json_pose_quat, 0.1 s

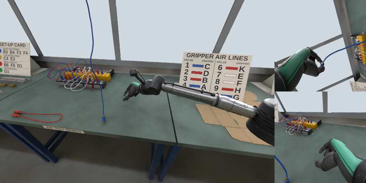R 628 43 87, 0 67 -75, 100 0 0, 17, tips 15 25 124, 15 69 126, 7 43 74, -10 40 66, -21 39 60. L 649 173 529, 61 72 -34, -76 64 0, 3, tips 15 -35 124, 16 -60 126, 7 -45 64, -10 -43 57, -22 -41 52. Base. Camera 191 -4 429, 81 -4 -58, -4 -100 1
{"right": {"position": [0.628, 0.043, 0.087], "rotation": [0.251, -0.659, -0.662, -0.252], "gripper": 0.017, "thumb": [0.015, 0.025, 0.124], "index": [0.015, 0.069, 0.126], "middle": [0.007, 0.043, 0.074], "ring": [-0.010, 0.040, 0.066], "little": [-0.021, 0.039, 0.060]}, "left": {"position": [0.649, 0.173, 0.529], "rotation": [0.523, -0.345, 0.741, 0.241], "gripper": 0.003, "thumb": [0.015, -0.035, 0.124], "index": [0.016, -0.060, 0.126], "middle": [0.007, -0.045, 0.064], "ring": [-0.010, -0.043, 0.057], "little": [-0.022, -0.041, 0.052]}, "base": [0.000, 0.000, 0.000]}

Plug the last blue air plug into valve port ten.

{"right": {"position": [0.628, 0.042, 0.087], "rotation": [0.251, -0.660, -0.662, -0.252], "gripper": 0.016, "thumb": [0.015, 0.024, 0.124], "index": [0.015, 0.069, 0.125], "middle": [0.007, 0.043, 0.073], "ring": [-0.010, 0.040, 0.065]}, "left": {"position": [0.649, 0.173, 0.528], "gripper": 0.000, "thumb": [0.016, -0.044, 0.122], "index": [0.017, -0.052, 0.124], "middle": [0.007, -0.045, 0.063], "little": [-0.021, -0.041, 0.051]}}
